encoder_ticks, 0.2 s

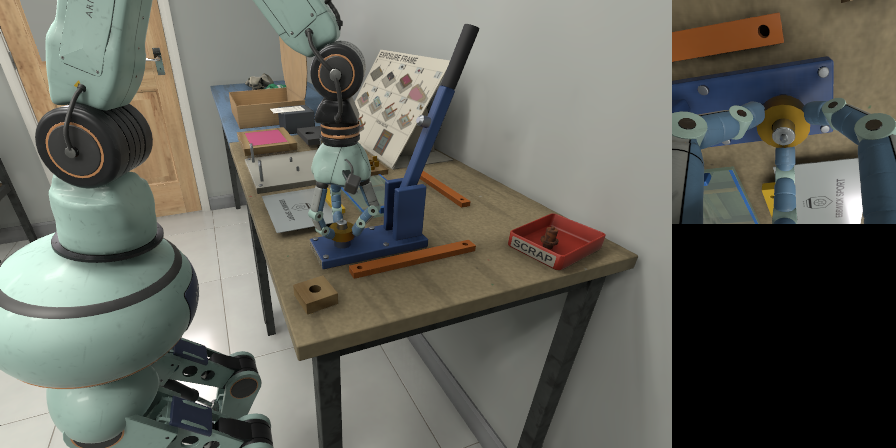R joints 21 6 128 6 36 -166, 313 -125 54, 0 0 -100, -77 64 1, 35, tips 0 -25 145, 22 13 146, -21 14 146. Torso joints 219. Base. Camera 117 -672 374, 28 83 -48, 94 -33 -3
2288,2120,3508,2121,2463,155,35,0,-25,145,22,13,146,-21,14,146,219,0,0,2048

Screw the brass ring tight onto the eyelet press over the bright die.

2289,2122,3507,2123,2464,340,20,0,2,131,-12,-8,121,12,-7,121,218,0,0,2048
